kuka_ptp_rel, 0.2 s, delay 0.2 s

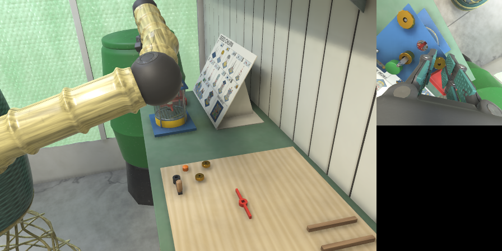R joints 104 11 98 93 -76 -99 -128, 659 183 195, 0 0 -100, -53 85 0, 22. Torso joints 527. Base. Camera 445 -900 555, 26 84 -47, 94 -33 -6

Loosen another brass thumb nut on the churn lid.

PTP_REL {A1 -0.05, A2 0.03, A3 0.07, A4 0.00, A5 -0.05, A6 -0.03, A7 1.05}
GRIP(32.1)
